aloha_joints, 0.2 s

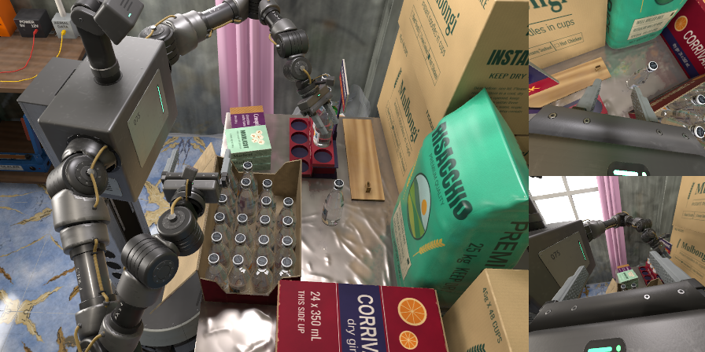R joints 44 55 -4 140 -44 37 -82, 329 -159 552, -11 99 -7, 99 12 11, 110. L joints 96 57 -102 115 -42 -20 -67, 604 269 294, 61 -33 -72, -47 -88 1, 54. Torso joints 802. Base. Camera 585 -768 1279, -11 62 -78, 98 20 1
[1.672, 0.992, -1.780, 2.012, -0.731, -0.353, -1.176, 0.49, 0.774, 0.962, -0.076, 2.443, -0.762, 0.641, -1.433, 1.00, 0.802, 0.000, 0.000, 0.000]

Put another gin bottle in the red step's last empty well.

[1.608, 0.862, -1.766, 1.966, -0.648, -0.407, -1.208, 0.49, 0.773, 0.962, -0.078, 2.440, -0.763, 0.643, -1.436, 1.00, 0.802, 0.000, 0.000, 0.000]
